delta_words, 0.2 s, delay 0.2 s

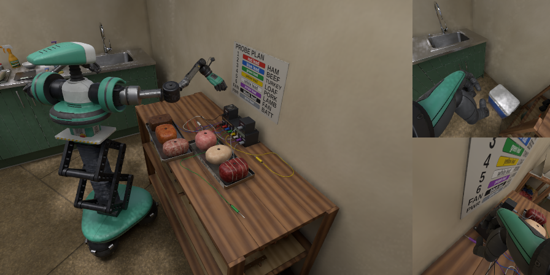R 98 690 1540, 26 94 22, 75 -5 -66, 12, tips 17 28 106, 17 66 108, 6 44 74, -10 40 66, -21 39 60. L -806 660 1808, 59 81 5, 13 -3 -99, 11, tips 18 -29 106, 17 -66 108, 6 -44 74, -10 -40 66, -22 -40 59. Base. Camera 905, 0 57 82, 100 0 0

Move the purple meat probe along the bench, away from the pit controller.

R right 1 down 21 near 3 tipaway 0 open 1t500500500i500500500m500500500r500500499l500500500 L left 2 down 1 away 2 tipaway 0 open 1i500500500m500500500r500500500l500500500 B500500500
